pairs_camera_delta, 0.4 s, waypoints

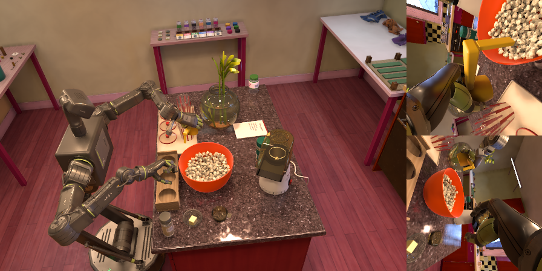R -141 182 1420, 76 52 39, 30 -81 50, 42, tips 15 19 124, 24 75 125, 6 76 125, -10 40 66, -21 39 59. L -64 -44 1767, 7 26 96, -99 -10 10, 68, tips 16 -7 125, 21 -89 126, 4 -90 126, -13 -91 121, -28 -85 109. Base. Camera 2267, -7 -74 -66

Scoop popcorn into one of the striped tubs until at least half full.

R: position x=+0 y=+0 z=+0 rotation rx=+0.0 ry=+0.0 rz=+0.1 grip=+1 thumb thumb_x=+0 thumb_y=-1 thumb_z=+0 index index_x=+0 index_y=+0 index_z=+0 ring ring_x=+0 ring_y=+0 ring_z=+0 little little_x=+0 little_y=+0 little_z=+0 | L: position x=-49 y=-55 z=+70 rotation rx=-1.3 ry=-0.1 rz=+0.4 grip=-15 thumb thumb_x=+1 thumb_y=-31 thumb_z=-4 index index_x=-1 index_y=+17 index_z=+0 middle middle_x=+0 middle_y=+10 middle_z=-1 ring ring_x=+1 ring_y=+4 ring_z=+0 little little_x=+0 little_y=+0 little_z=+0 | base forward=+0 left=+0 turn_left=+0.0
